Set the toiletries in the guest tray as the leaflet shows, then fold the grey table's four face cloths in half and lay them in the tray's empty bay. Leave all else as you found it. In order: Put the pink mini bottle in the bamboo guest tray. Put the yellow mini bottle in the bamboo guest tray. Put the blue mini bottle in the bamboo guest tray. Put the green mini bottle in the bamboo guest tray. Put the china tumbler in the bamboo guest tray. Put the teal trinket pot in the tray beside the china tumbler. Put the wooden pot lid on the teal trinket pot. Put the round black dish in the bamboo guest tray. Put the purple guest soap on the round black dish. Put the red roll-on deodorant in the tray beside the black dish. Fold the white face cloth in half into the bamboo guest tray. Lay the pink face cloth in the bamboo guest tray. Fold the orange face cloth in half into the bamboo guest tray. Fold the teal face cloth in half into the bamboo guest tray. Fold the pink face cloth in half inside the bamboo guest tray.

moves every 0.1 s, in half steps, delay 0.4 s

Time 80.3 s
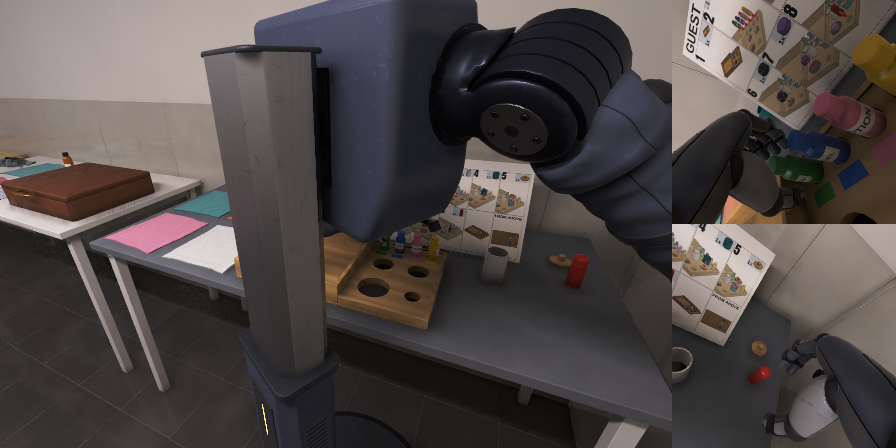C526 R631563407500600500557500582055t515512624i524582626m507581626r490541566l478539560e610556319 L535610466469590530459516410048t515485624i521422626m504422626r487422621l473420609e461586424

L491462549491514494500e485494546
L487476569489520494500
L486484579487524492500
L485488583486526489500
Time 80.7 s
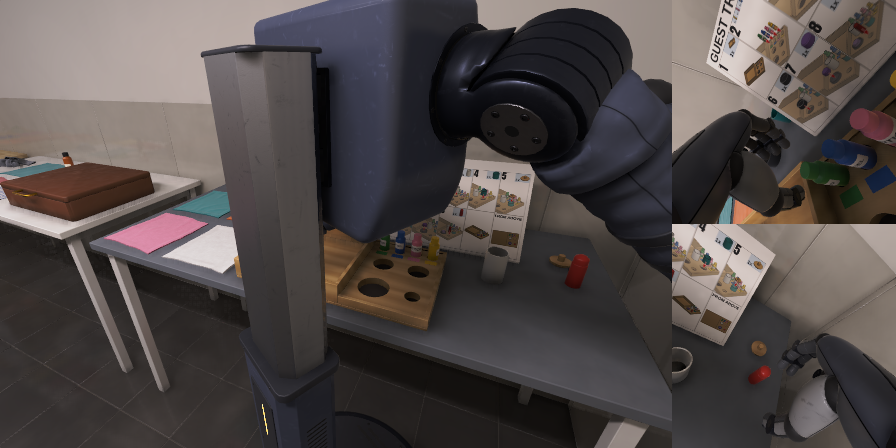C526 R631563406500600500557500582055t515512624i524582626m507581626r490541566l478539560e610556319 L535599468469590530458515410048t515485624i521422626m504422626r487422621l473420609e463586427

L485490583486528489500
L487492583485528491500
L490494586485526491500
L494496588486524489500
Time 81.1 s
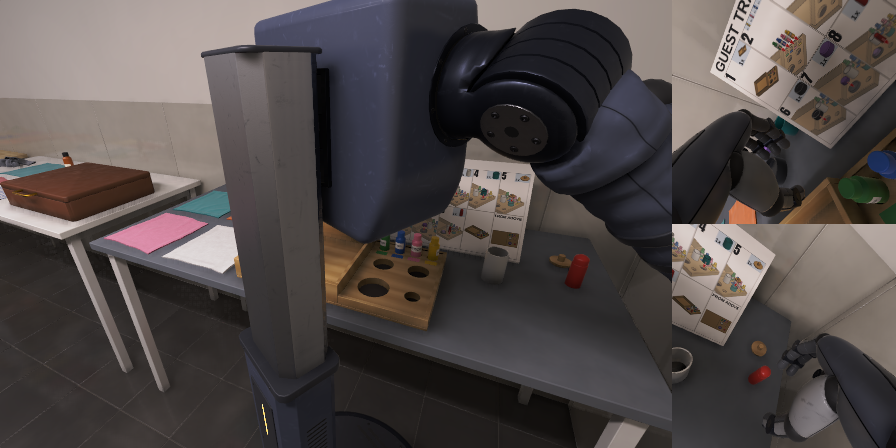C526 R631563407500600500557500582055t515512624i524582626m507581626r490541566l478539560e610556319 L532594482479594526445510417048t515485624i521422626m504422626r487422621l473420609e455582439

L498502587486522489500
L505508582487518492500
L512514577489516494500
L517518574489512494500
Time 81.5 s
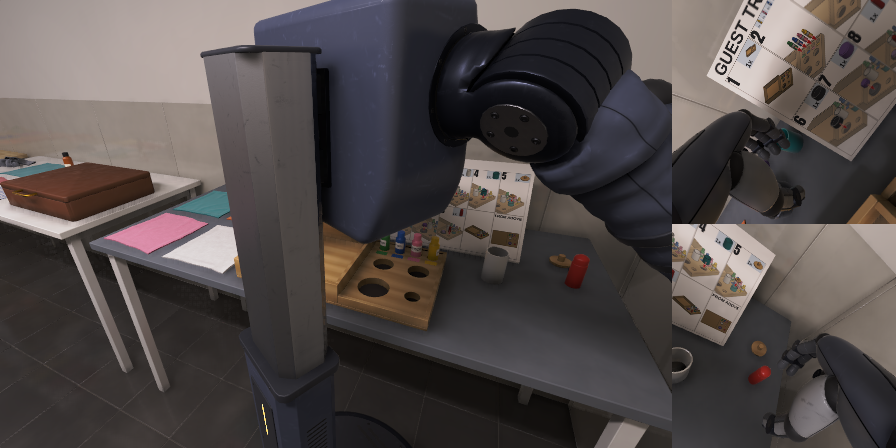C526 R631563407500600500557500582055t515512624i524582626m507581626r490541566l478539560e610556319 L530593500489598518430506428048t515485624i521422626m504422626r487422621l473420609e447575451

L522522571489510494500
L522524567491510496500
L520522559492508497500
L517518550492506497500
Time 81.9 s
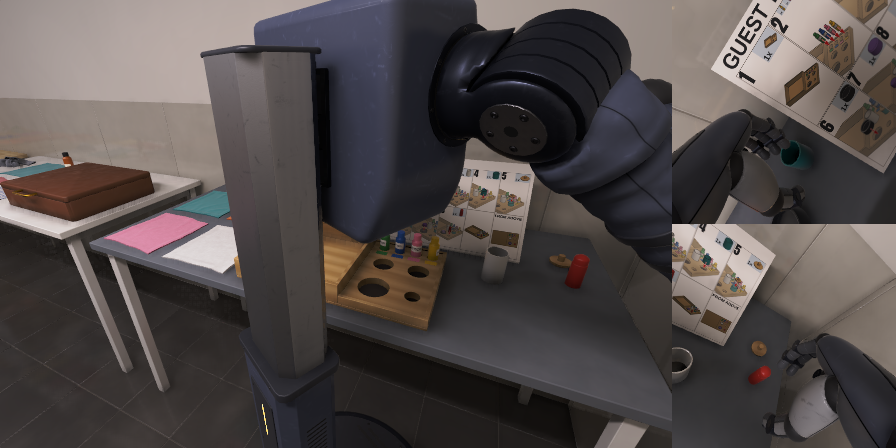C526 R631563407500600500557500582055t515512624i524582626m507581626r490541566l478539560e610556319 L532595517496599510422503438048t515485624i521422626m504422626r487422621l473420609e449570462

L514514535494504499500
L508508522498502500500
L502504509
hold
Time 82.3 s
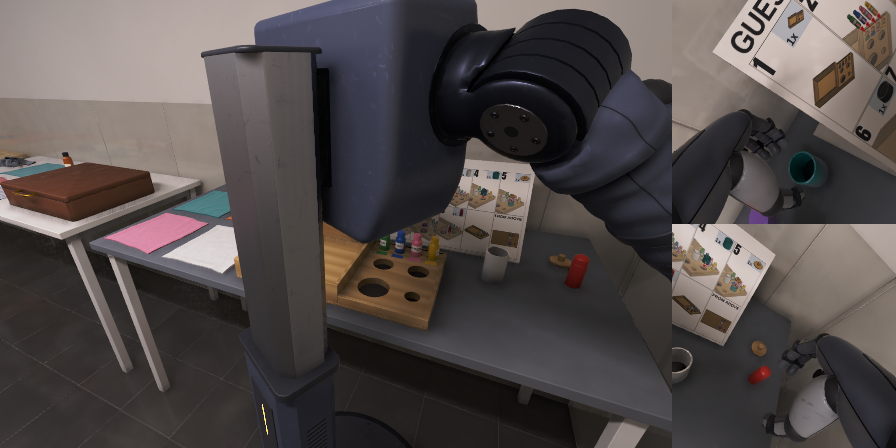C526 R631563407500600500557500582055t515512624i524582626m507581626r490541566l478539560e610556319 L537599531500600502418501443048t515485624i521422626m504422626r487422621l473420609e456567470

hold
L500500500
Rt500496500i500504500m500504500
R495504505500498500500t500488500i500512500m500513500
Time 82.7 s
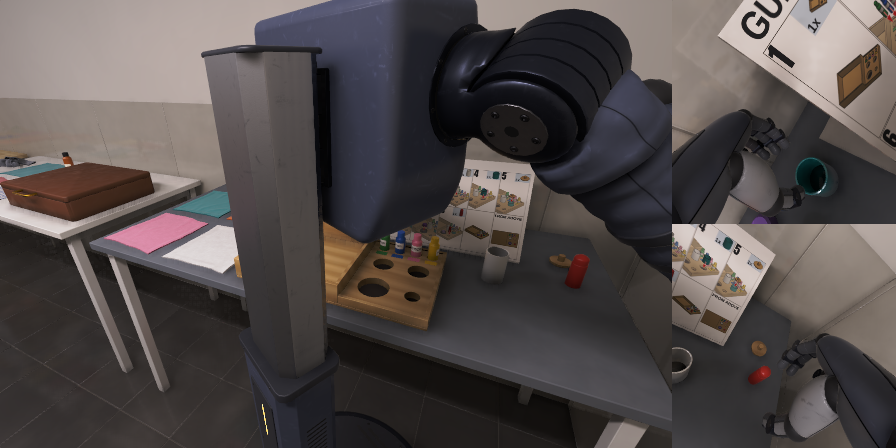C526 R631563407500600500557500582055t515512624i524582626m507581626r490541566l478539560e610556319 L538601535500600501417500444048t515485624i521422626m504422626r487422621l473420609e458567472

R488510510500496500500t500487500i500513500m500514500
R480520519500494500500
R473526528500492500500
R465536536500490500500
